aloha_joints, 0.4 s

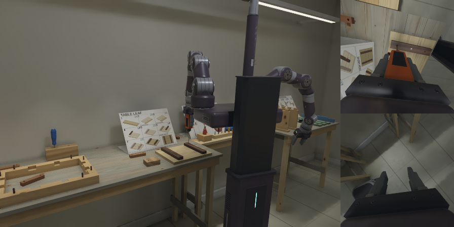R joints 93 63 30 70 69 29 38, 140 -631 896, 45 -12 -88, -26 -96 0, 55. L joints -15 40 23 95 2 22 118, 444 84 1013, 1 -1 -100, -97 -25 -1, 46. Torso joints 887. Base. Camera -1053 763 1414, 92 -33 -20, -33 -94 2
[-0.254, 0.700, 0.397, 1.650, 0.027, 0.380, 2.057, 0.49, 1.618, 1.094, 0.516, 1.221, 1.205, 0.511, 0.663, 0.59, 0.887, 0.000, 0.000, 0.000]

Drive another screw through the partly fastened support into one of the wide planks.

[-0.254, 0.723, 0.404, 1.637, 0.029, 0.365, 2.050, 0.39, 1.615, 1.091, 0.516, 1.224, 1.206, 0.509, 0.664, 0.59, 0.886, 0.000, 0.000, 0.000]
